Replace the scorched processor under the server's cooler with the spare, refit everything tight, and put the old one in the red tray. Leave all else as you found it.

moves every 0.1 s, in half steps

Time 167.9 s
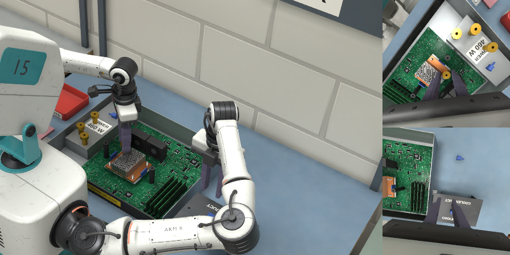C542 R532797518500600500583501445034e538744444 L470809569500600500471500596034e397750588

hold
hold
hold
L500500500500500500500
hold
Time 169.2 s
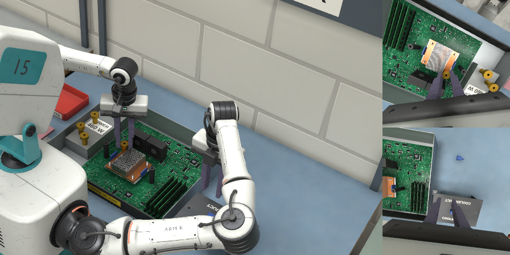C542 R532797518500600500583501445034e538744444 L470809569500600500401500489023e397745587

L500494498500392498500
L500494498500392500500
L500494498500392498500e498474491
L500494498500392498500
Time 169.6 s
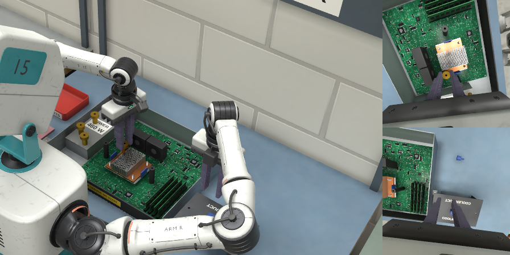C542 R532798518500600500583501445034e538744444 L469809569500600501441500419023e396741586

L500494498500392498500
L500494498500392498500
L502494499500392500500
L502494499500392498500
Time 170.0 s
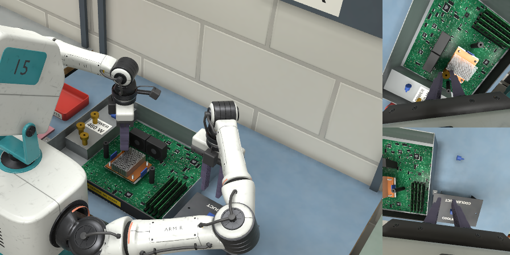C542 R532797518500600500583501445034e538744444 L469809569499600500520500402023e397738584

L500494500500392498500e497472489
L500494500500392498500
L500494500500392500500
L500494500500392500500
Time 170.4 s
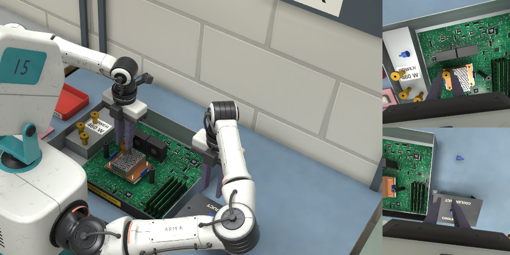C542 R532797518500600500583501445034e538744444 L470809569500600500586500449023e396733582

L500494500502392500500
L500494500500392500500
L500494500500392500500e501470480
L500494500502392500500
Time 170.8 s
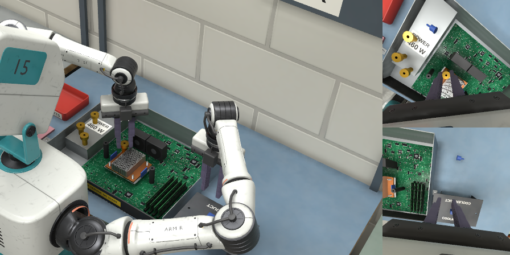C542 R532798518500600500583501444034e538744444 L470809569500600499596500529023e396727579

L500494500502392500500
L500494500500392500500
L500494500500416500500
L500494500502460500500
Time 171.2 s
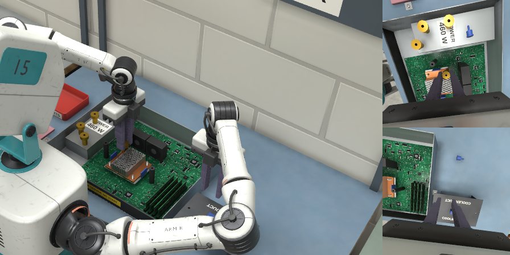C542 R532797518500600500583501445034e538744444 L470809569500600500556500583023e397722575

hold
hold
L500496500500500500511
L500498500500508500500
L500498500500546500500
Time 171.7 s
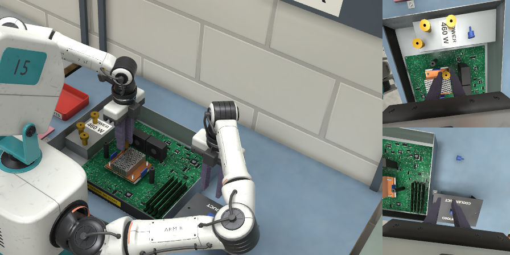C542 R532797518500600500583501445034e538744444 L470808569500600500556500583034e397722575

L498502500500588500500
L498504500500606500500
L498502500502608500500
L498500500501608502500
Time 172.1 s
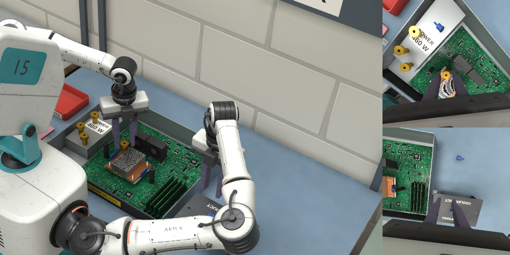C542 R532797518500600500583501445034e538744444 L470809569500600500597500523034e396727579

L500500500500608502500
L500502500500608500500e499520512
L500502500500608500500
L500500500500608500500
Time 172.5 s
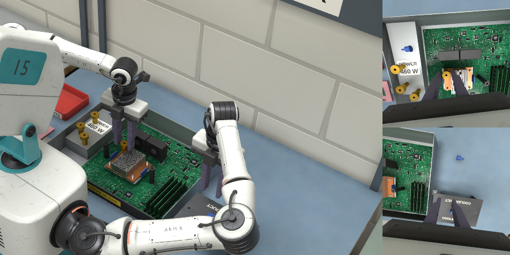C542 R532797518500600500583501445034e538744444 L469809569500600500582501443034e396733582

L500500502500606500500
L500500500500608500500
L500500498500608500500
L500500500500608500500e500514506
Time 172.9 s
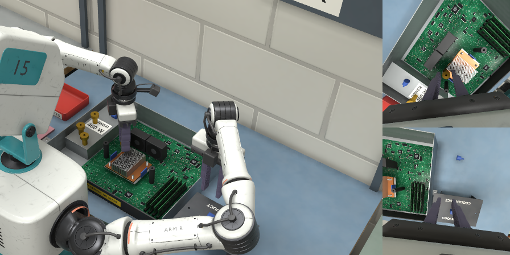C542 R532797518500600500583501445034e538744444 L470809569500600501514501401034e396738585

L500500500500608502500
L500500500500608502500
L500500500500608500500
L500500500500608500500
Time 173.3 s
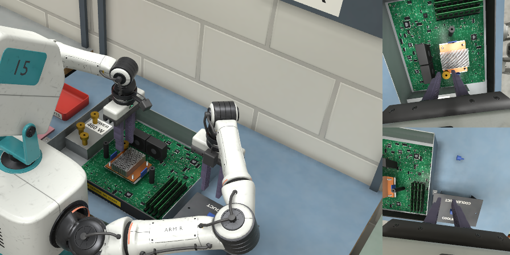C542 R532797518500600500583501445034e538744444 L470809569500600500436500423034e396742586

L500500500500608500500
L500500500500608500500e501510504
L500500500500608500500
L500500500500608500500
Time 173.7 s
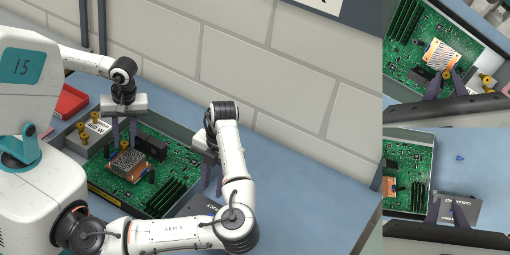C542 R532797518500600500583501445034e538743444 L470809569501600500400501496034e396745587

L500502500500608500500
L500500500502608500500
L500500500502608500500
L500500500500608502500
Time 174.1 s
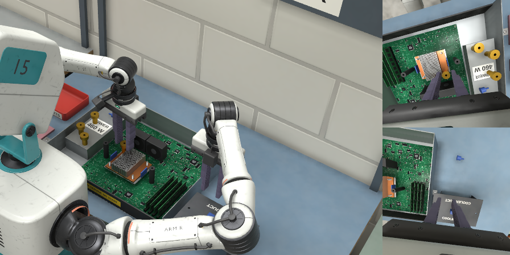C542 R532797518500600500583501445034e538744444 L470809569501600500430500571034e397749588

L500500500500600502500e504506499
L500500500500562500500
hold
L500500500500502500500
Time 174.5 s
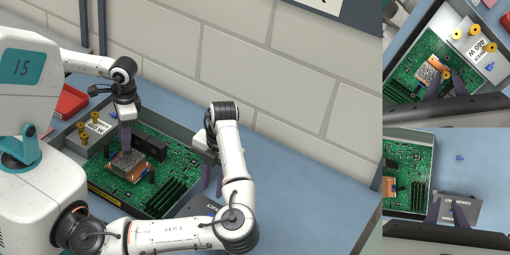C542 R532797518500600500583501445034e538744444 L470809569500600500471500596034e397750588

hold
L500500500500500500466
hold
hold
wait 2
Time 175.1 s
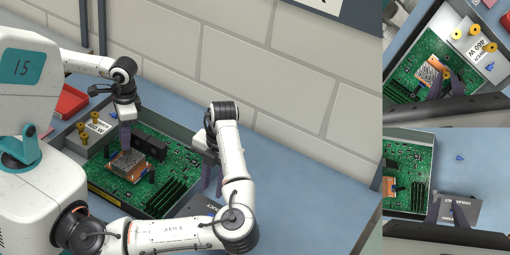C542 R532797518500600500583501445034e538744444 L470809569500600500471500596023e397750588

hold
L500500500500492500500
L500500500500454500500
L500498500500414500500
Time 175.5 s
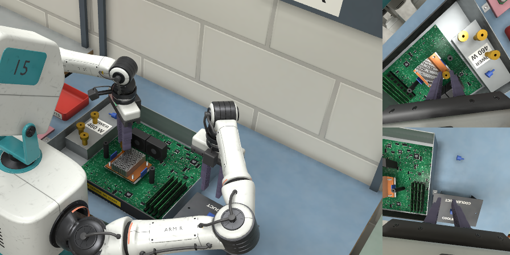C542 R532797518500600500583501445034e538744444 L470809569500600500448500586023e397749588

L500498500500396500500
L500496500500392500500
L500496500500392500500e501480494
L500496500500392500500
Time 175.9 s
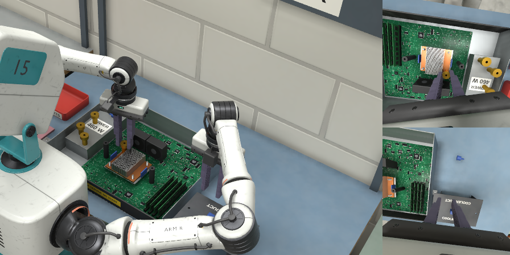C542 R532797518500600500583501445034e538744444 L470809569500600500402500520023e397746588

L500496500500390500500
L500496500500392500500
L500496500500392500500
L500496500500392500500e496476493
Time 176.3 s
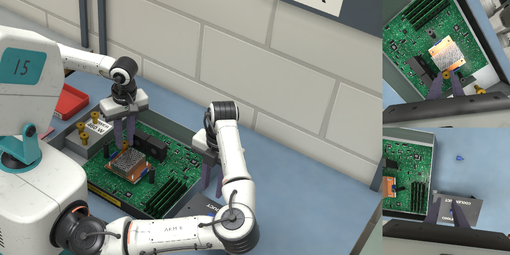C542 R532797518500600500583501445034e538744444 L470809569500600500419500441023e397744587

L500496500500392500500
L500496500500392500500
L500496500500392498500
L500496500500392500500
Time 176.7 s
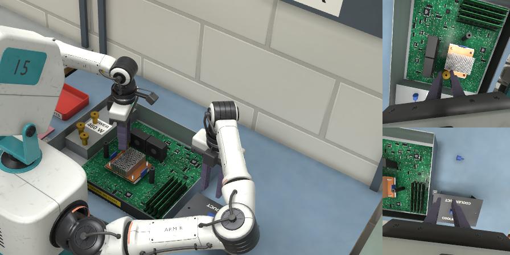C542 R532797518500600500583501445034e538744444 L470808569500600500489500401023e396739585

L500496500500392500500
L500496500502392500500e499474487
L500496500500392500500
L500496500500390500500
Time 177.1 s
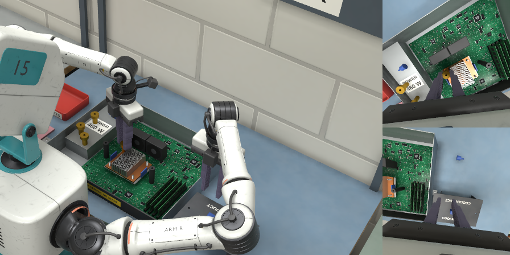C542 R532797518500600500583501445034e538744444 L470808569500600500566500425023e396735583

L500496500502390500500
L500500500502392500500
L500500500500394500500e500472484
L500498500500392500500
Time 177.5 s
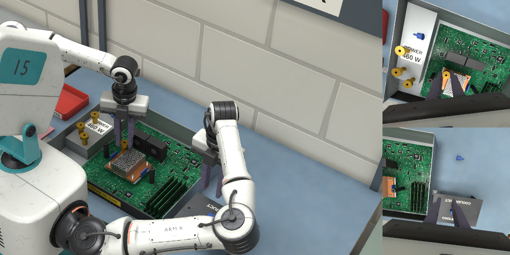C542 R532797518500600500583501445034e538744444 L470808569500600500600500499023e396729580

L500496500500392500500
L500496500500392500500
L499496498500392500500
L499496498500400500500
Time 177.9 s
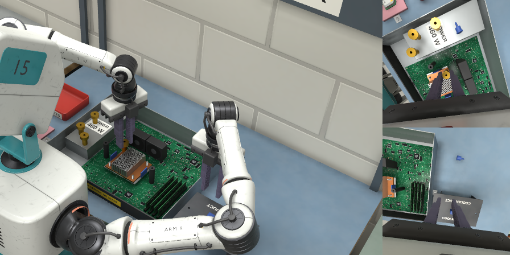C542 R532797518500600500583501445034e538744444 L470807569500600500569500573023e397724576

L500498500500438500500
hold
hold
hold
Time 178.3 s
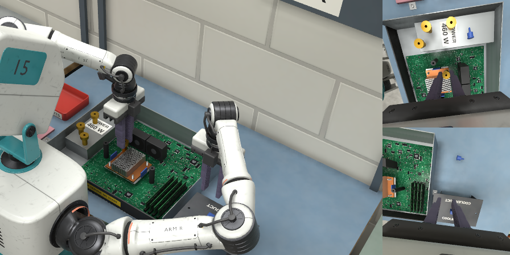C542 R532797518500600500583501445034e538744444 L470807569500600500554500584023e397722574

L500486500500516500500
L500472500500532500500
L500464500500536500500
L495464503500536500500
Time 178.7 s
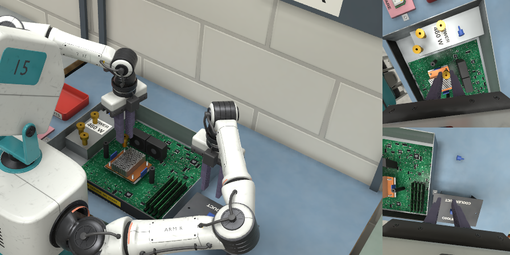C542 R532797518500600500583501445034e538744444 L470801569500600500572500570023e396722575

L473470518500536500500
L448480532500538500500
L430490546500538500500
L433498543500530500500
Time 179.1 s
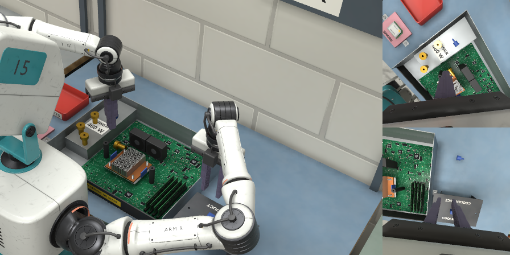C542 R532797518499600500583501445034e538744444 L458797577500600500588500547000e385722580

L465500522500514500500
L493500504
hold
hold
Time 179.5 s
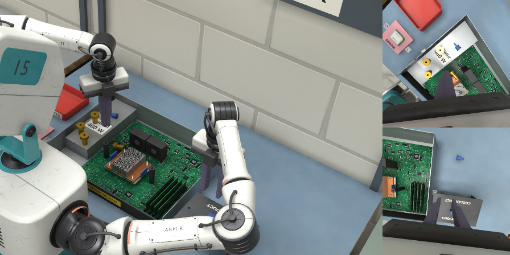C542 R532797518500600500583501444034e538744444 L455797579500600500590500543000e380722582

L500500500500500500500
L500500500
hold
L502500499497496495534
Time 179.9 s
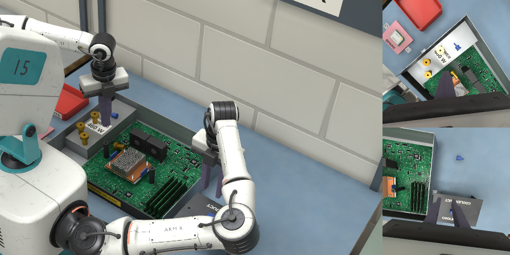C542 R532797518500600500583501445034e538744444 L455797579501600500590499544000e380722581

L514500495488484481500
L522500493477472467500
L525502492472468464500
L525506492472470464500
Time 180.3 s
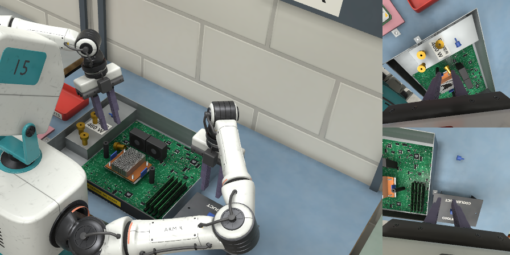C542 R532797518500600500583501445034e538744444 L460797577526596486578488562034e370727586

L520506493470470465500
L516506494465472466500
L514508495463474468500
L512508495462474470500
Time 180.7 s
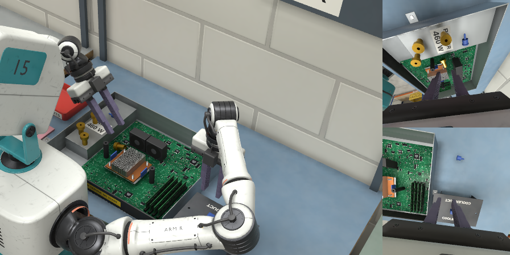C542 R532797518499600500583501445034e538744444 L464799576553580471559491580034e355738591

L510506494460476471500
L507506496465480475500
L502504499481490487500
hold
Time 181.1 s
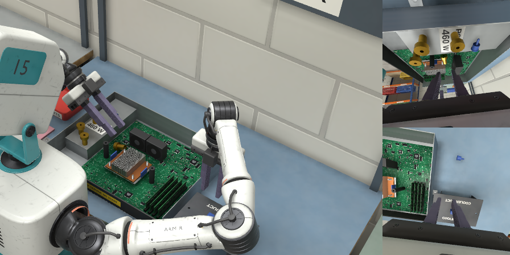C542 R532797518500600500583501445034e538744444 L465800575567564463548500588034e345749592

L502500500500500500500
hold
hold
L499516498
L499530498
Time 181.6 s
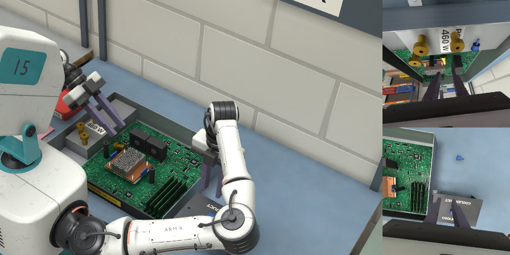C542 R532797518500600500583501445034e538744444 L465801575567564463548500588034e345750593

L500536500
L500536500
L500536498
L500534500
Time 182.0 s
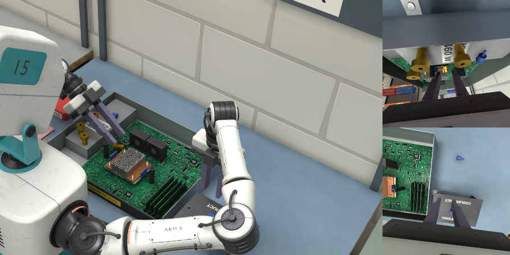C542 R532797518500600500583501445034e538744444 L465809575567564463548500588034e346753593

L500532500
L500526500
L500520500
L500514500
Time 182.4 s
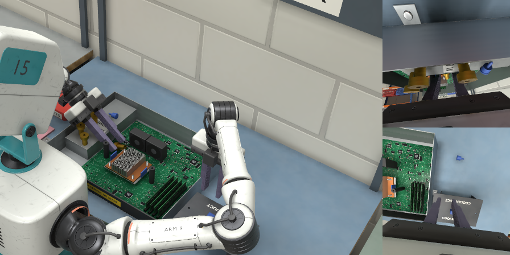C542 R532797518500600500583501445034e538744444 L465815575567564463548500588034e346756594

L500508500
hold
hold
L500500500500500500466
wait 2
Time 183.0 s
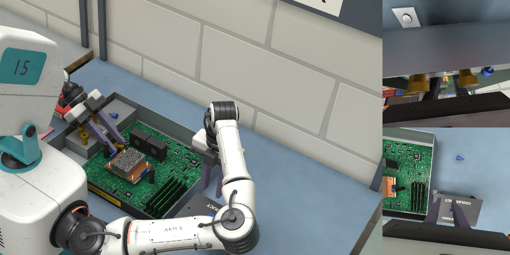C542 R532797518500600500583501445034e538744444 L465816575567564463548500588034e346756594

hold
hold
hold
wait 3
Le496514501
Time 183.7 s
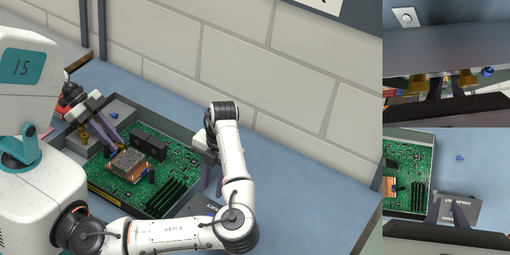C542 R532797518500600500583501445034e538744444 L465816575567564463548500588023e346756594

Le491530502
Le491534502
L500498500e496530501
L500488502
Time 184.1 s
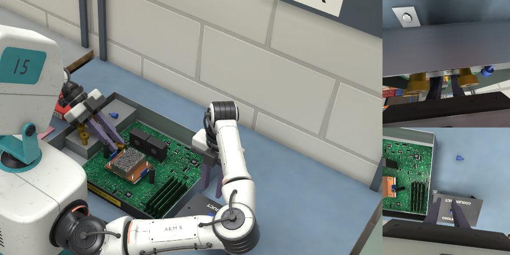C542 R532798518500600500583501444034e538743444 L465816575567565463548500588023e345763595

L500478500
L500464498
L500454500
L500436502
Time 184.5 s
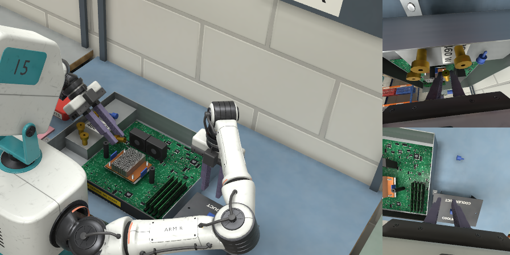C542 R532797518500600500583501445034e538744444 L465807575567565463548500588023e345760594

L500424500
L500446502513500507500
L499478506527500517500
L497494505532500521500
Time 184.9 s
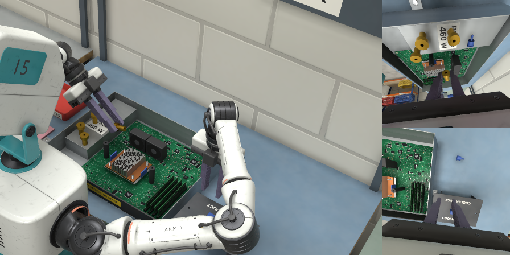C542 R532797518500600500583501445034e538744444 L464798576561574472549492587023e347752594

L494496507532500521500
L492494508531500523500
L492494508533502525500
L490494508533502525500
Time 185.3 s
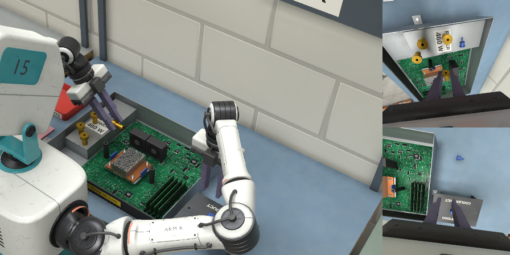C542 R532797518500600500583500445034e538744444 L463796578547588493552480583023e355740592

L486494507531502524500
L483496508528502526500
L482496508528502526500
L482498508528504528500e548452473
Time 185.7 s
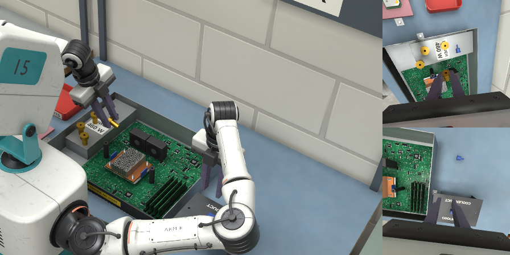C542 R532797518500600500583500445034e538744444 L459796579528595513558472576023e365729588

L480500507528504528500
L482502506528504528500
L482504506526502529500
L482504506525502531500
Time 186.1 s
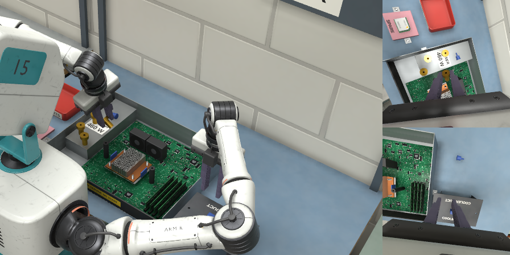C542 R532797518500600500583500445034e538744444 L455796581507594532566471569023e377721581

L484506506525504531500
L486506507523504531500
L488506507523502531500
L488508505523502533500
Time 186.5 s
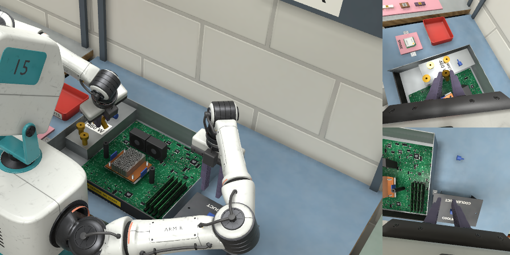C542 R532797518500600500583500445034e538744444 L451798582486586549575476562023e391718574

L491508504523502533500
L490506506521500532500
L493504504521500532500
L493506502518500534500
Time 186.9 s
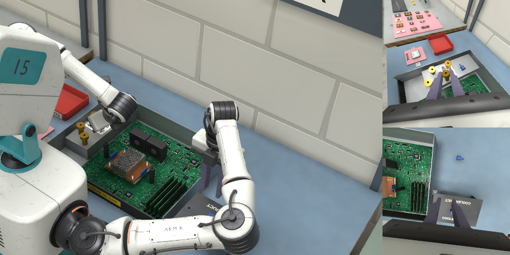C542 R532797518500600500583500445034e538744444 L450799583466570562580486559023e406720566

L493506502518500536500
L493504504518500536500
L493504502518498534500
L496508501512498519500e535534486
